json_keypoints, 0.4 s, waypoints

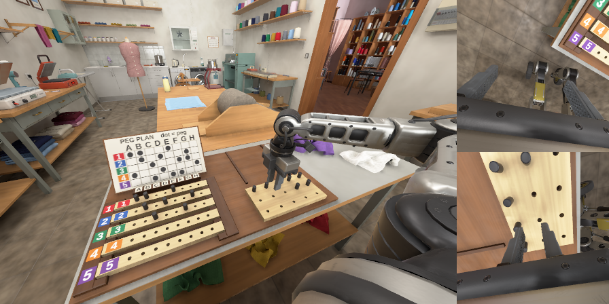R 321 -390 78, 0 1 -100, -97 26 0, 28. L 333 228 183, 0 0 -100, 0 -100 0, 110. Base. Head -36 33. Camera 112 -52 437, 68 -49 -55, -59 -81 0
{"right": {"points": [320.6, -390.5, 198.3, 343.8, -395.9, 78.3, 297.3, -383.4, 78.4]}, "left": {"points": [333.0, 228.4, 303.0, 333.1, 163.3, 183.0, 333.0, 293.3, 182.9]}, "base": [0.0, 0.0, 0.000], "head": [-0.628, 0.577]}

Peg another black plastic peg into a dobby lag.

{"right": {"points": [287.2, -470.8, 194.2, 310.2, -476.7, 74.2, 263.7, -464.1, 74.3]}, "left": {"points": [333.0, 228.3, 302.9, 333.0, 163.3, 182.9, 333.0, 293.3, 182.9]}}
